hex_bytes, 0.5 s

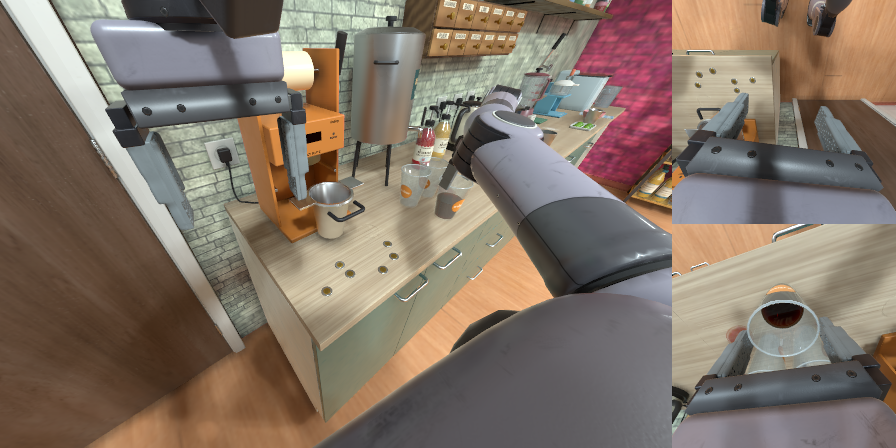R 352 306 595, -9 99 14, -84 0 -55, 94. L -87 113 184, 0 100 0, -89 0 -46, 94. Camera 435, 0 62 78, 100 0 0

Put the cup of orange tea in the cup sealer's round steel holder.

8008008008008008000F9800800800800800800000
